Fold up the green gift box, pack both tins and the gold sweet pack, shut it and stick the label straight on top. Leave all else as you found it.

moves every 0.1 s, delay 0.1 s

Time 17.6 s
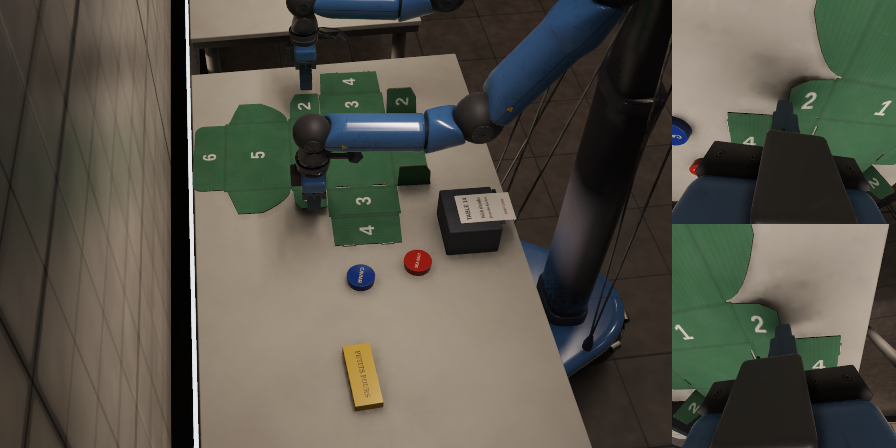C549 R482845660501600496494504600000e561779666 L488845559500600505494495600000e567778559

R500514496503500501500 L500515504
R501505491 L500505509
R501496491497500500500 L500495508504500500500
R501488492493500499500 L500488507508500501500
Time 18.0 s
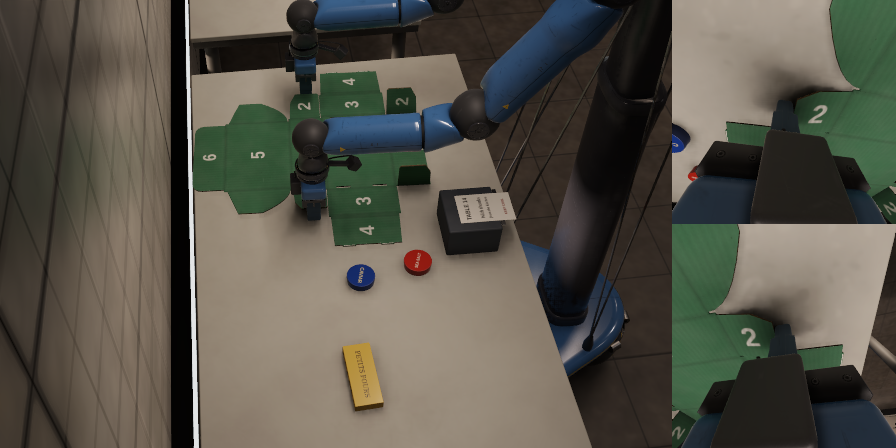C549 R482850659500600500494500600000e561779665 L488850561500600501494499600000e567777560

R501484491489500499500 L500485509510500501500
R501483489487500499500 L500484511512500501500
R501484487488500499500 L500483513512501500500
R501484486489500500500 L499483514512500500500
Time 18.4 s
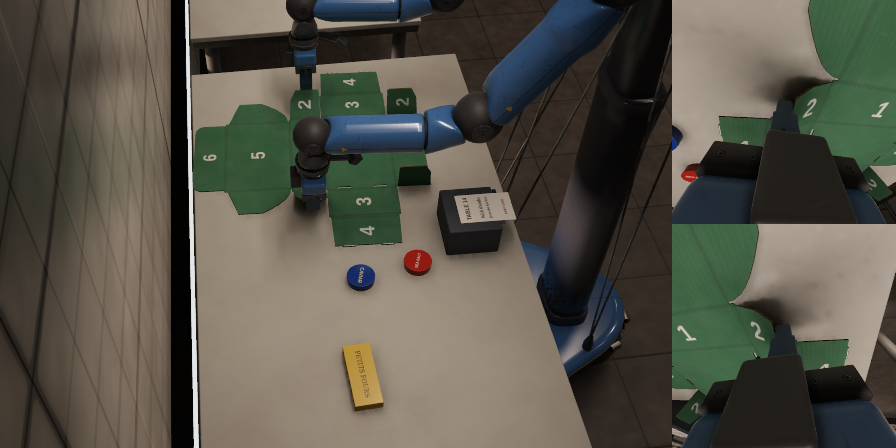C549 R482843655501599484494516598000e561779667 L488843565499599517494483598000e568778558

R501483482490500500500 L498483518511500501500
R502483477491500499500 L499484522509500501500
R502487473 L499487527
R502492471498500500500 L499492530
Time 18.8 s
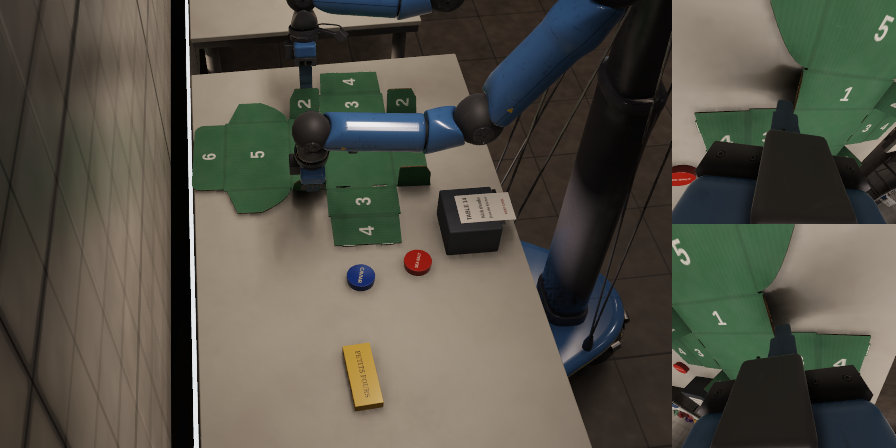C549 R483836646502595470494530595000e561780666 L487836573498595530494469595000e568778559

R502499469 L498499531
R502507470 L498507530
R502517474 L498517526
R502524479 L499524521
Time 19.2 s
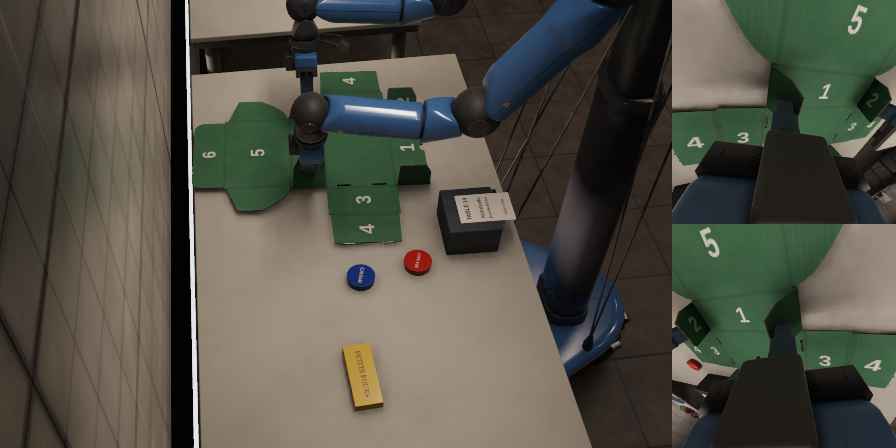C549 R483837633502595470494530595000e561779661 L486837587498595530494470595000e567777564

R502526485 L500526515
R501520491 L500520508
R500494505 L500493495
R499466520 L501466481
